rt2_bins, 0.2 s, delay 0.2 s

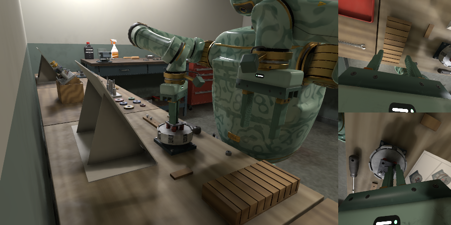R 404 -41 102, 0 1 -100, 83 56 1, 9. L 384 255 178, 1 0 -100, 0 -100 0, 60. Base. Camera 764 516 342, -50 -81 -31, -86 52 2

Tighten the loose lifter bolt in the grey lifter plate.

0 128 128 128 128 128 36 255 128 128 128 128 128 128 116 128 128 128
